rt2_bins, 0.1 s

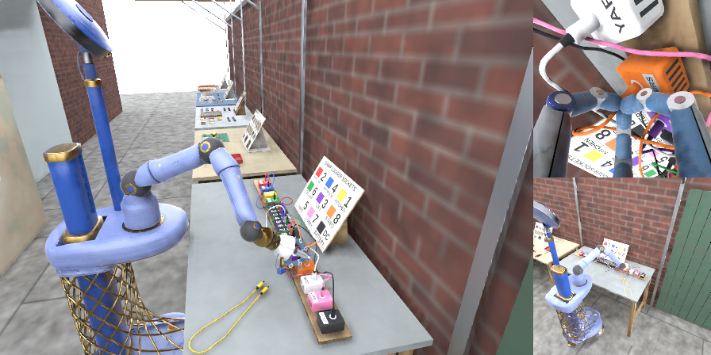R 655 -301 916, 79 6 -61, -33 88 -34, 0, tips 0 -8 133, 5 3 130, -7 6 134. Base. Camera 344 -1199 1618, 17 91 -38, 98 -19 -2

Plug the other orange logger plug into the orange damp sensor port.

0 128 128 130 128 128 128 250 128 128 128 128 128 128 128 128 128 128 128 128
